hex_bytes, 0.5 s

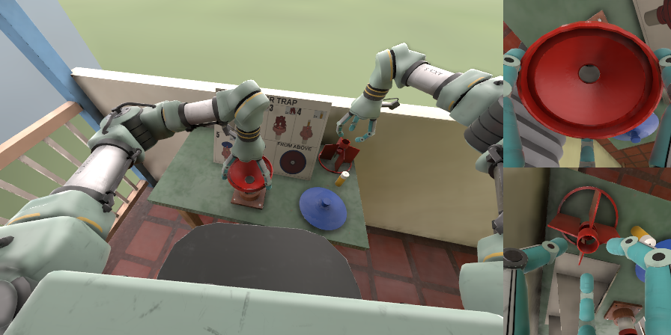R 369 435 493, 0 100 0, -46 0 -89, 51, tips 0 -34 147, 29 17 146, -29 16 146. L -10 452 330, -1 100 -5, 25 5 97, 142, tips 0 83 145, 69 -38 147, -73 -42 145. Base. Camera 1397, 0 79 61, 100 0 0

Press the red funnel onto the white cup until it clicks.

800800800800800800A298008008008008008008008008008037FF7B98008008000008008787C98927A17BD7A57C87CD800800800
